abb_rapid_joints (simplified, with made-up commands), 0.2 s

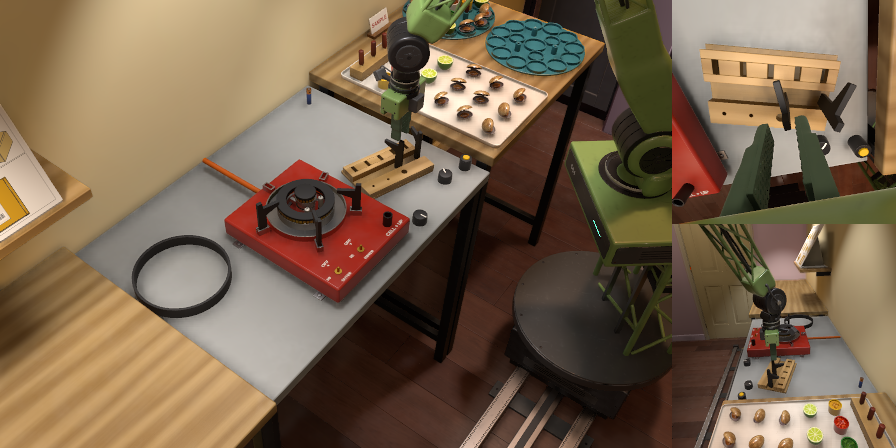R joints 3 22 128 0 30 36, 636 -34 929, 0 0 -100, -64 -77 0, 24. Torso joints 545. Base. Camera 847 1260 1998, -3 -69 -72, -100 5 0
MoveAbsJ [3.4,22.4,127.5,0.3,30.0,35.9], v10, fine, tool0;
g_MoveTo 23.6;
Set_torso [544.6];
Set_base [0.0,0.0,0.0];

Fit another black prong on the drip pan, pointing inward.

MoveAbsJ [3.5,22.5,127.7,0.2,29.9,35.8], v20, fine, tool0;
